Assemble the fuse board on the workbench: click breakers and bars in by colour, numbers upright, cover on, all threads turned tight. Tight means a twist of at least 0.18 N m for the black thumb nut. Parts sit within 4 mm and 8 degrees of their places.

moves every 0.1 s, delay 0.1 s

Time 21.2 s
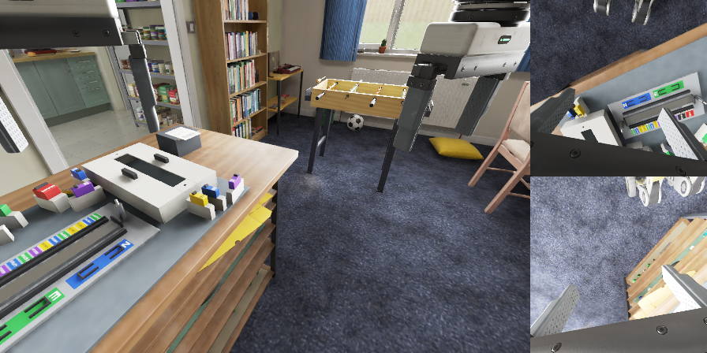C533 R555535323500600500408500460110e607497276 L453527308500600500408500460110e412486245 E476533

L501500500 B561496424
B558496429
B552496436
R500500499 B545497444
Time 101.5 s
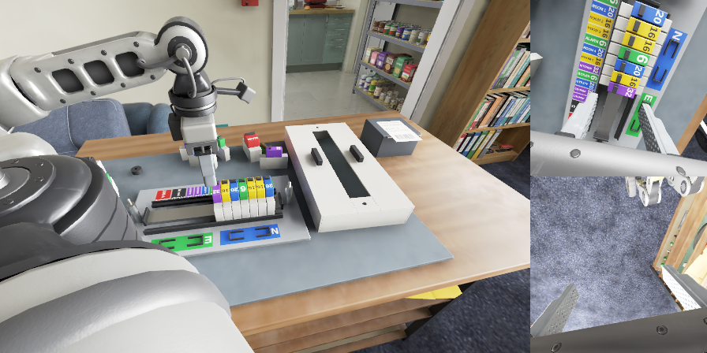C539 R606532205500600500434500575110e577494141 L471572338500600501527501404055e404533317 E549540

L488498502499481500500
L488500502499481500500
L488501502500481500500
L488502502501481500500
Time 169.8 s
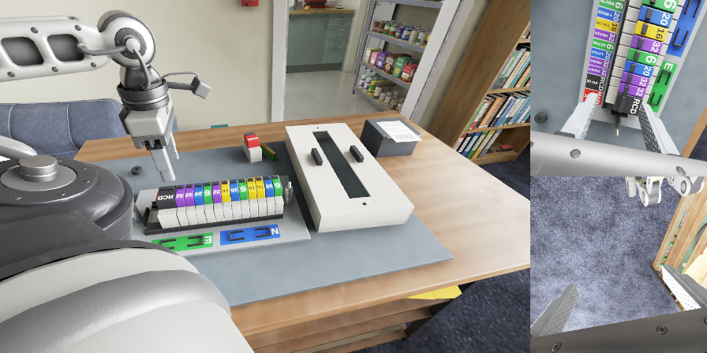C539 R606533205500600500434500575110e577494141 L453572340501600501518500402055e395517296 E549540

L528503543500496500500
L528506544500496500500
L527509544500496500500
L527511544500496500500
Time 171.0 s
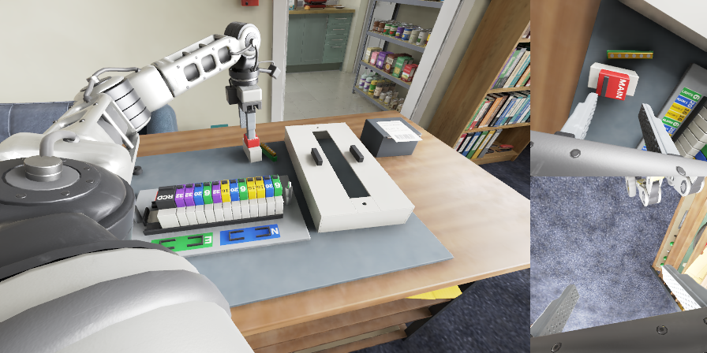C539 R606533205500600500434500575110e577494141 L487582393500600499534499406055e437542342 E549540

L503501509
hold
hold
L500500500
L500501500
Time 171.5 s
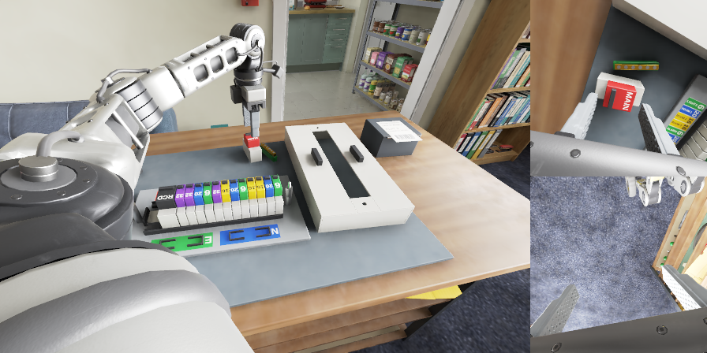C539 R606532205500600500434500575110e577494141 L489582396500600500535500406055e442543343 E549540

L500506500
L500511500
L500517499
L500520499
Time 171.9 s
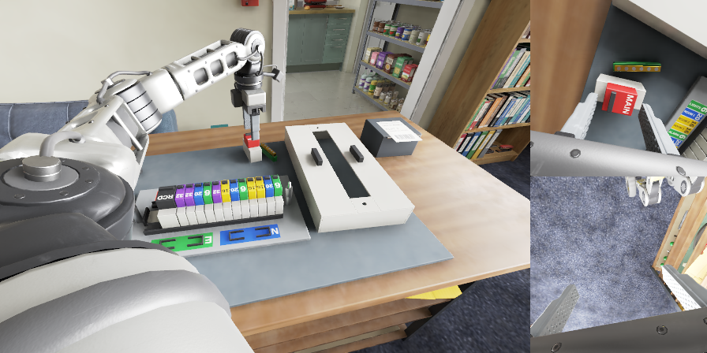C539 R606533205500600500434500575110e577494141 L489584396500600500535500406055e441543343 E549540

L500518499
L500512500
L499506500
hold
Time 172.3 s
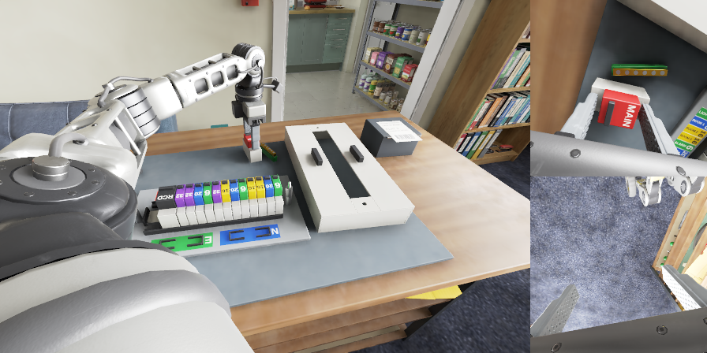C539 R606533205500600500434500575110e577494141 L489592396500600500535500406055e440545343 E549540

L500500500
L501500500500500500474
hold
L500500500
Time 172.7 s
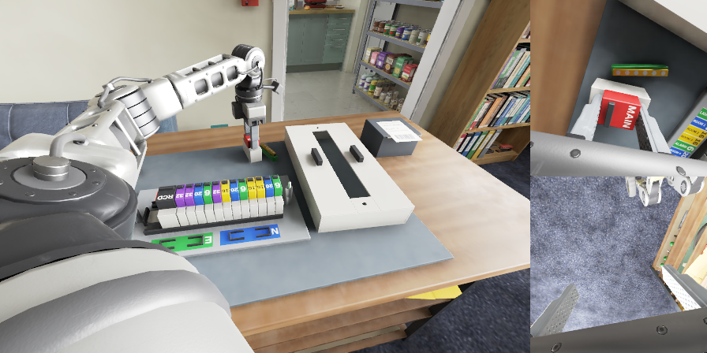C539 R606533205500600500434500575110e577494141 L489592396500600500535500406042e440545343 E549540

hold
L500499500
L498493498
L496486495
L491479489500501500500
L486474481
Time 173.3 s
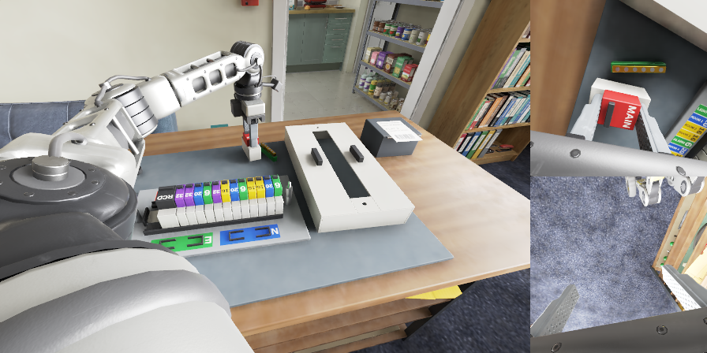C540 R606532205500600500434500575110e577494141 L488589394500600500535500406042e439544342 E549540

L480470474500502500500
L476469469499503500500
L473472465499503500500
L472476463499503500500
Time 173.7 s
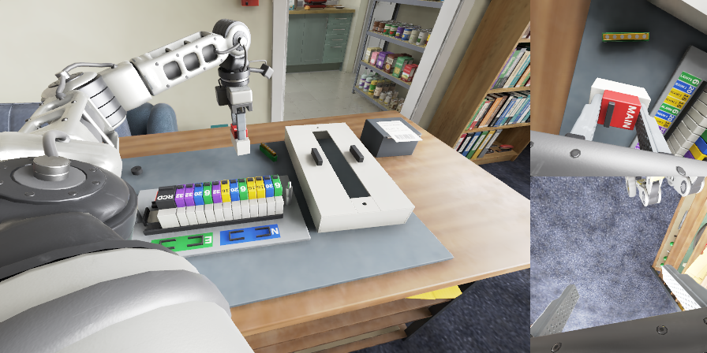C539 R606532205500600500434500575110e577494141 L480578384500600501532501405042e427538338 E549540

L470482461499504500500
L469487460499504500500
L468491459500503500500
L468493458500503500500
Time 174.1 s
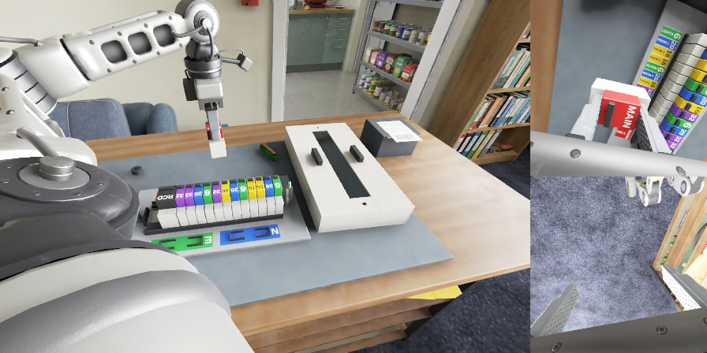C539 R606533205500600500434500575110e577494141 L468570368500600500527500404042e411527325 E549540

L468494458499504500500e471480453
L468495459499504500500e474487451
L468497459500504500500
L469498460500503500500
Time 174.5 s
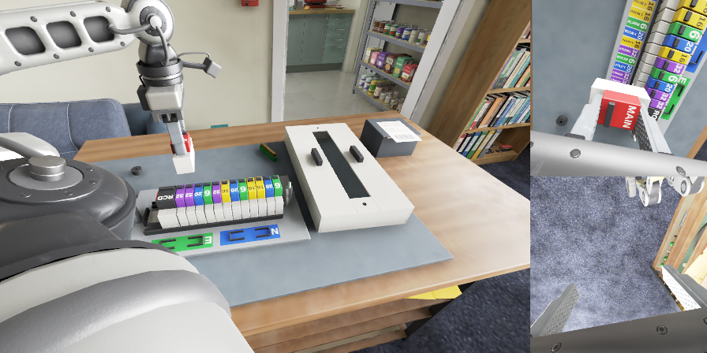C539 R606533205500600500434500575110e577494141 L454567350500600500522500402042e398518305 E549540

L473501464499503500500
L477504471499503500500
L484506480
L491506488
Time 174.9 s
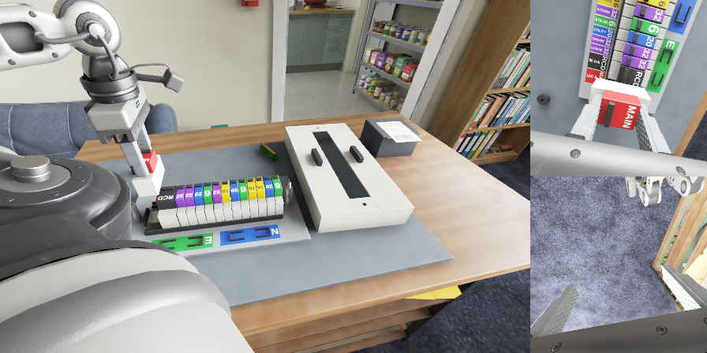C539 R606533205500600500434500575110e577494141 L442568335500600500517500401042e392516283 E549540

L496504494
hold
hold
hold
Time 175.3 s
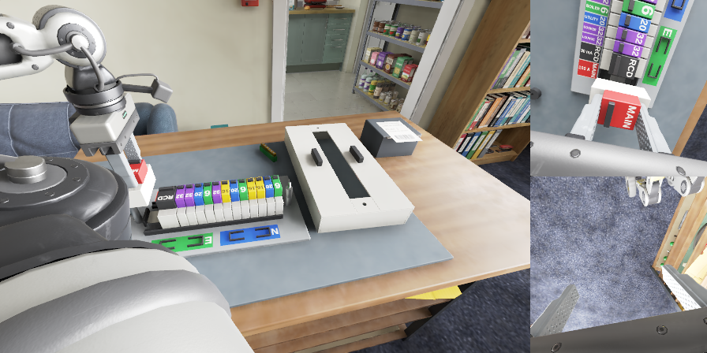C539 R606533205500600500434500575110e577494141 L440570332500600500517500401042e391517278 E549540

L500506502500501500500
L500515503e499505503
L502523502500501500500e499507505
L504527501
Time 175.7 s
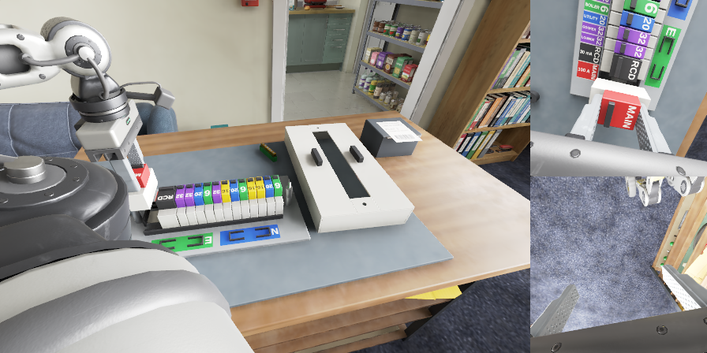C539 R606533205500600500434500575110e577494141 L440574333500600500516500401042e391517279 E549540

L503526500
L501523500
L501518500
L501513500
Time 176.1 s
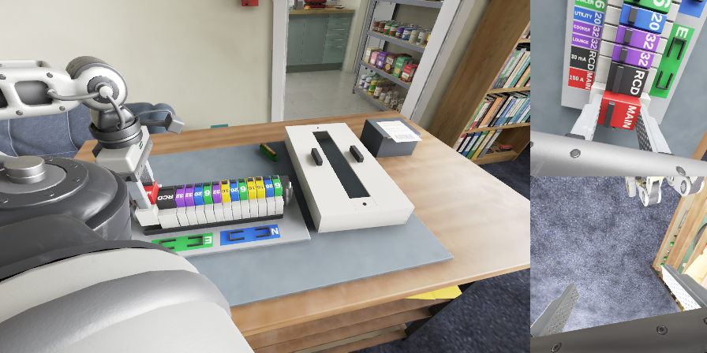C539 R606533205500600500434500575110e577494141 L441585333500600500515500401042e391519281 E549540

L500511500
L499511500
L500513501
L500516501
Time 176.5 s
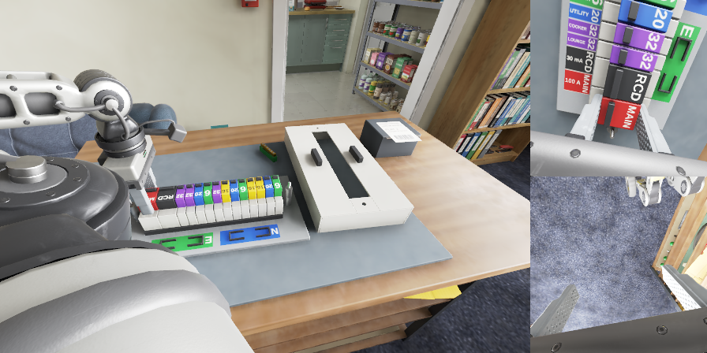C539 R606533205500600500434500575110e577494141 L441588333500600500515500401042e391519283 E549540

L500512501
L500507501
L500501501e498504497
L500496501
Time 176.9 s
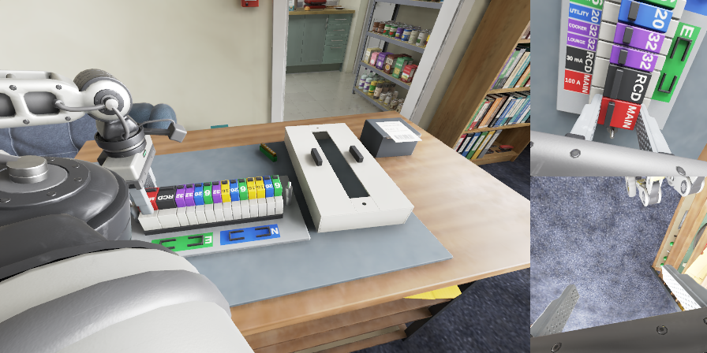C539 R606533205500600500434500575110e577494141 L441588333500600500515500401042e391518283 E549540

L500495501
hold
hold
L500495501500500500513
hold
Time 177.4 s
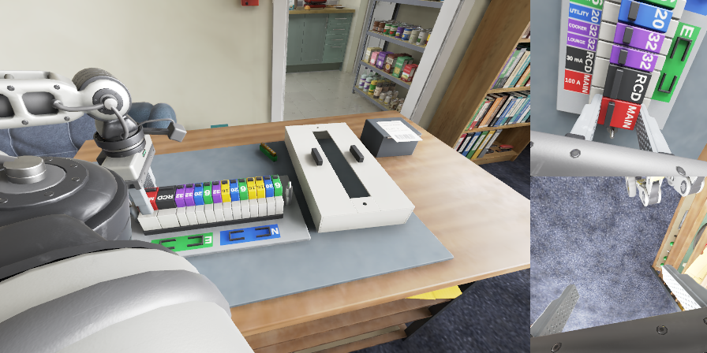C540 R606532205500600500434500575110e577494141 L441588332500600500515500401042e391519282 E549540

hold
hold
L500500500
L500494500
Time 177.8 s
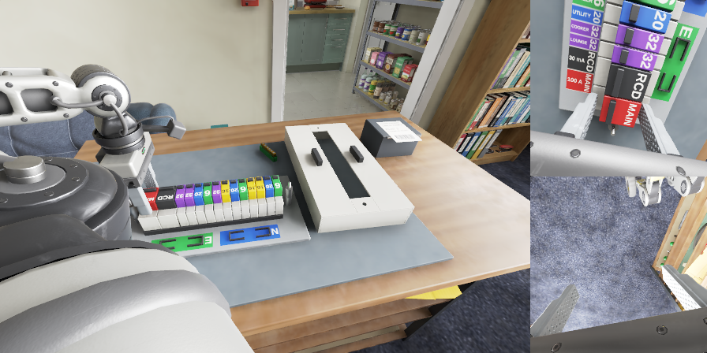C539 R606533205500600500434500575110e577494141 L441587333500600500515500401055e391519282 E549540

L500485500
L502475501500501500500
L504469504500502500500
L510471511500506500500
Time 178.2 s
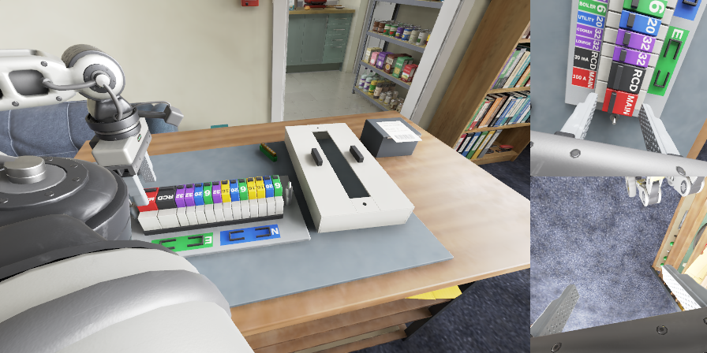C539 R606533205500600500434500575110e577494141 L442579333500600500515500401055e391518281 E549540

L517478518500510500500
L525488525500513500500
L530495531500516500500e514509551
L533500534500518500500e518513553
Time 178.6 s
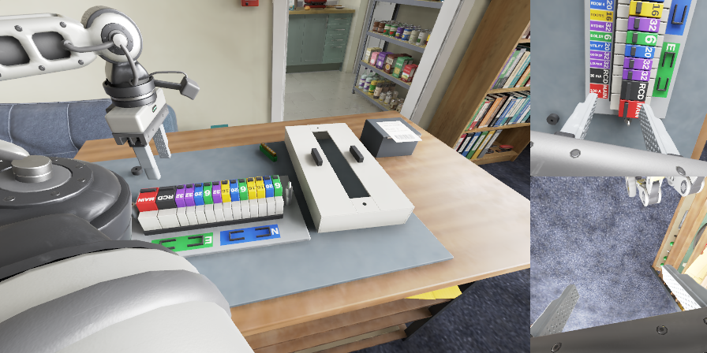C539 R606533205500600500434500575110e577494141 L450571342500600500499500400055e394518293 E549540

L533502535500519500500
L533503534500519500500
L533504534500518500475
L534505535501518500500
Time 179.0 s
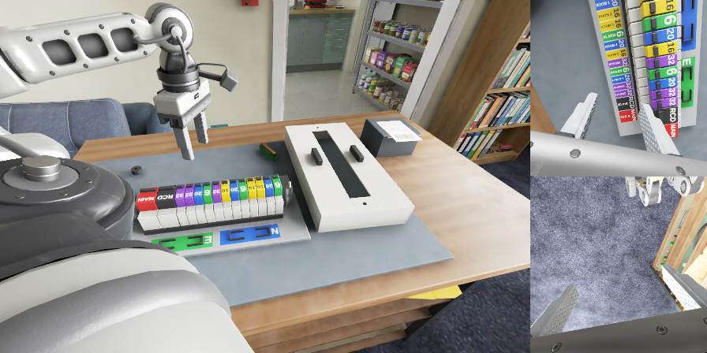C539 R606532205500600500434500575110e577494141 L464571356500600500471500404055e403523314 E549540

L534505535501518500500
L533505535501519500500
L533507535500519500500
L534510535500518500500
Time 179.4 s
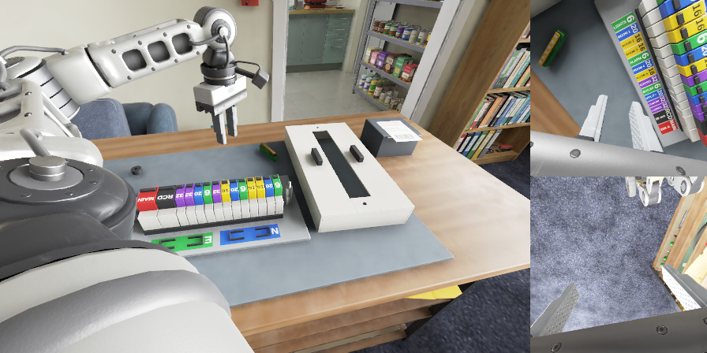C539 R606532205500600500434500575110e577494141 L478573371500600500446500416030e417532331 E549540

L534514535501518500500e541514523
L532520533501518500500e540513518
L529525532501517500500e537514513
L525526527501514500500e533511510
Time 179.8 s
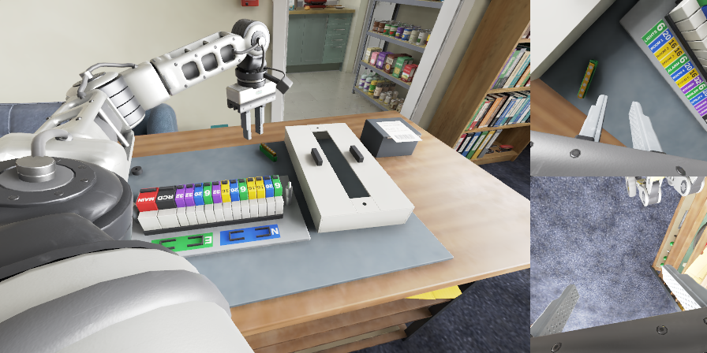C539 R606533205500600500434500575110e577494141 L492581386500600499426499433030e436540341 E549540

L521521523501511499500
L514514516501508499500
L508509510501505500500
L504505505501503500500
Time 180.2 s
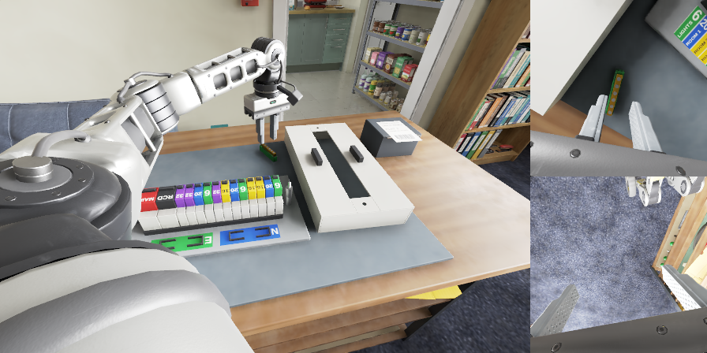C539 R606533205500600500434500575110e577494141 L500589394500600499417499445030e448544345 E549540

hold
hold
hold
L500506501
L500513501
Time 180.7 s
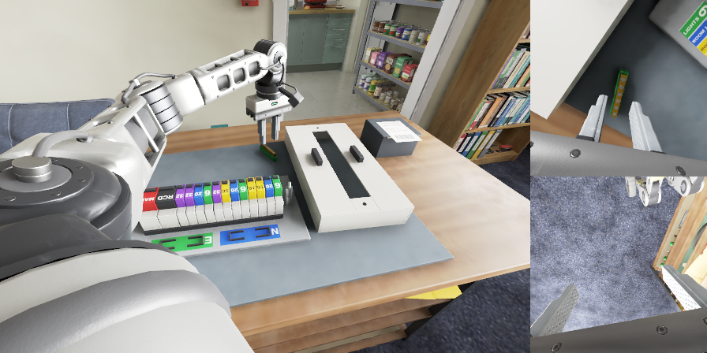C539 R606533205500600500434500575110e577494141 L501590395500600500416500446030e450544345 E549540

L499520500500499500500
L499522500
L499519500
L500513500
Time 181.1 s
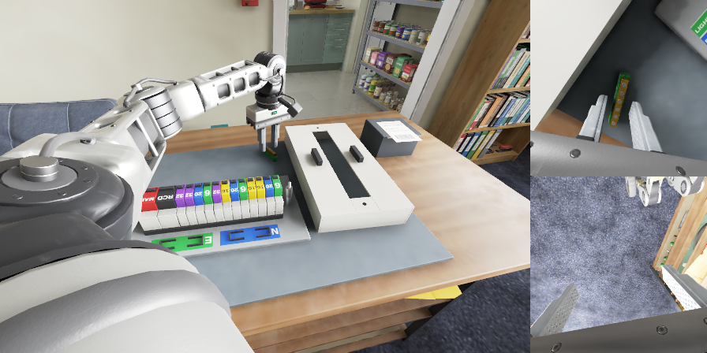C539 R606533205500600500434500575110e577494141 L501597395500600500416500446030e449547345 E549540

L500507500
hold
hold
L500500500501500500470
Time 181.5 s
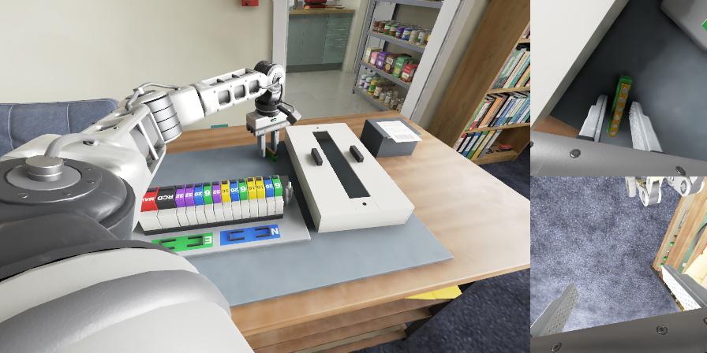C539 R606533205500600500434500575110e577494141 L501601395500600500416500446030e449548344 E549540

hold
hold
hold
L500499500
L500493498500499500500
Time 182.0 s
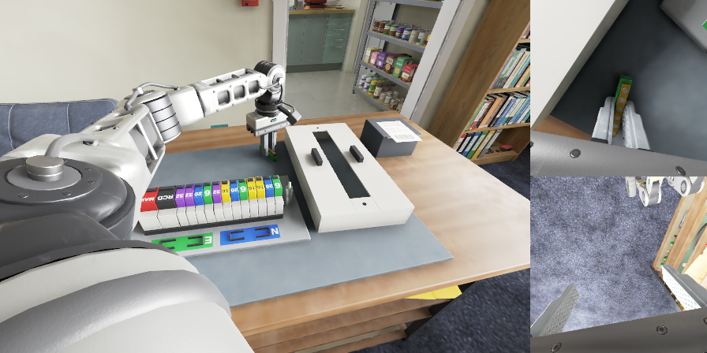C539 R606533205500600500434500575110e577494141 L501601395500600501416500446012e449548344 E549540

L500485494500498500500
L499477484500495500500
L498472475499492500500
L498468466499490500500
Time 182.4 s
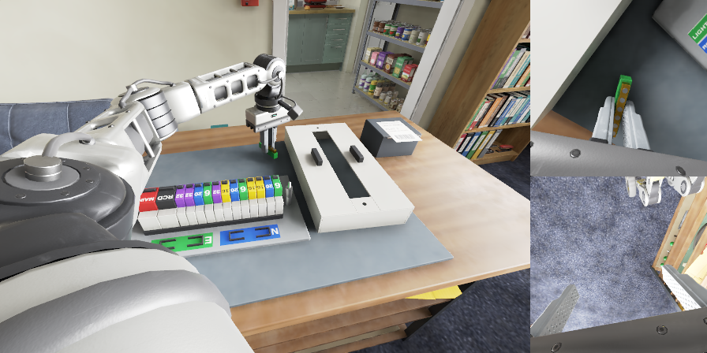C539 R606533205500600500434500575110e577494141 L501595392500600501418500442012e446546344 E549540

L498467459500488500500
L498470454500486500500
L497474451499485500500
L497481448499484500500
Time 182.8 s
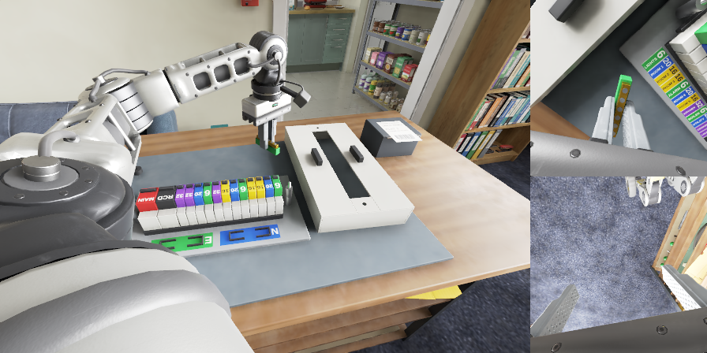C539 R606533205500600500434500575110e577494141 L500582375500600501429501429012e437542342 E549540

L497487445499484500500
L497492444499483500500
L498495446499483500500
L498497452499485500500
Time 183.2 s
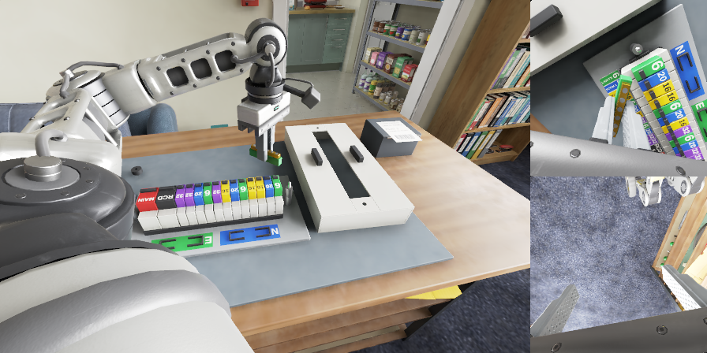C539 R606533205500600500434500575110e577494141 L498576356500600501445501416012e430539339 E549540

L498498460499488500500
L499499471499492500500
L499499481499495500500
L500500491499497500500
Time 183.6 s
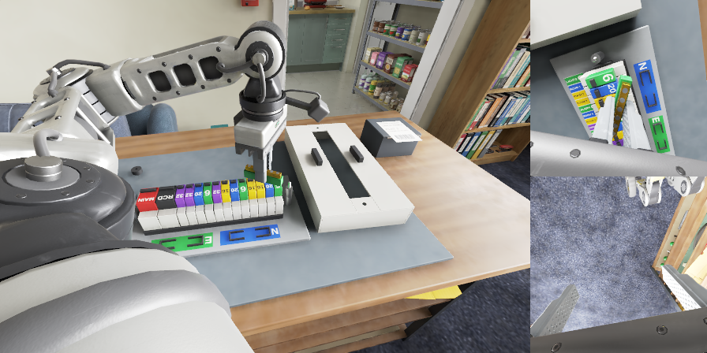C539 R606533205500600500434500575110e577494141 L498575336500600501464501407012e428538338 E549540

L500500498
hold
hold
B500500504
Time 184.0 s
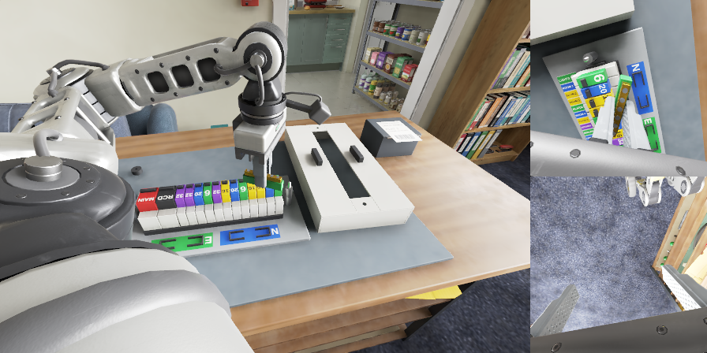C539 R606533205500600500434500575110e577494141 L497574333500600500467500406012e428538338 E549540

B500500516
B500500532
R500500501 L499500500 B500500547
B500500559
